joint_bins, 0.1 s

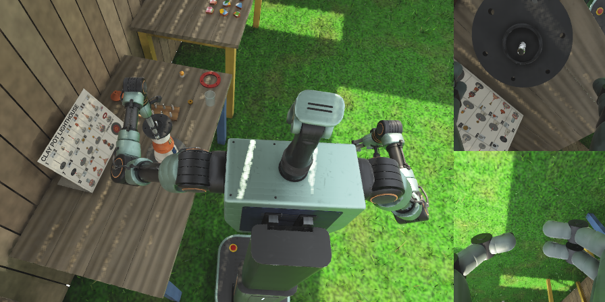R joints -1 40 95 41 -80 -91, 464 -438 228, 21 2 -98, -8 100 1, 26, tips 0 -22 129, 12 21 130, -12 21 130. L joints 15 50 88 50 -103 33, 466 511 339, 1 -1 -100, -83 -56 0, 126, tips 0 79 143, 12 -78 144, -12 -78 144. Torso joints 881. Base. Camera -286 141 1444, 50 2 -87, 6 -100 0

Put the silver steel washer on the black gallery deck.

128 128 127 128 128 128 53 128 128 128 128 128 128 128 128 128 128 128 128 127 128 128 255 128 128 128 128 128 128 128 128 128 128 134 120 134
